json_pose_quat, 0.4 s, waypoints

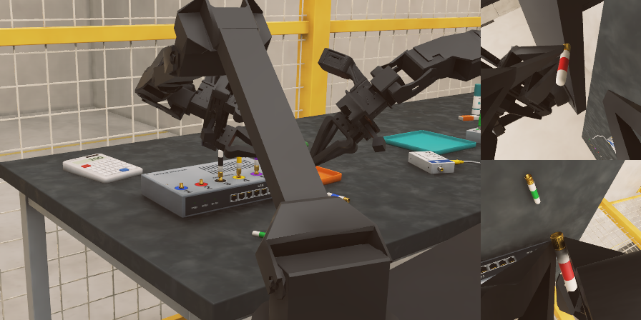R 363 119 131, 50 53 -69, -38 84 39, 8. L 420 148 155, -78 -51 -36, 58 -37 -72, 66. Camera -217 846 376, 69 -68 -26, -70 -71 2
{"right": {"position": [0.363, 0.119, 0.131], "rotation": [0.306, -0.121, 0.910, 0.253], "gripper": 0.008}, "left": {"position": [0.420, 0.148, 0.155], "rotation": [0.086, -0.612, -0.555, 0.558], "gripper": 0.066}}

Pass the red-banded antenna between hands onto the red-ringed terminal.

{"right": {"position": [0.363, 0.120, 0.131], "rotation": [0.302, -0.117, 0.912, 0.253], "gripper": 0.000}, "left": {"position": [0.405, 0.137, 0.145], "rotation": [0.088, -0.611, -0.559, 0.553], "gripper": 0.024}}
